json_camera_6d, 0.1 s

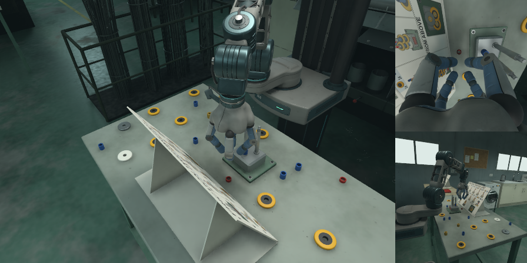R 94 49 733, 7 76 65, 98 8 -19, 29, tips 0 -24 157, 24 0 157, 0 24 157, -24 0 157. Base. Camera 1503, -6 -76 -65
{"arm": {"position": [0.094, 0.049, 0.733], "rotation": [0.197, -0.651, 0.733, 0.978, 0.079, -0.193], "gripper": 0.029, "thumb": [0.000, -0.024, 0.157], "index": [0.024, 0.000, 0.157], "middle": [0.000, 0.024, 0.157], "ring": [-0.024, 0.000, 0.157]}, "base": [0.000, 0.000, 0.000]}

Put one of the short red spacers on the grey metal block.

{"arm": {"position": [0.094, 0.089, 0.763], "rotation": [0.129, -0.648, 0.751, 0.989, 0.033, -0.142], "gripper": 0.030, "thumb": [0.000, -0.024, 0.157], "index": [0.024, 0.000, 0.157], "middle": [0.000, 0.024, 0.157], "ring": [-0.025, 0.000, 0.158]}, "base": [0.000, 0.000, 0.000]}
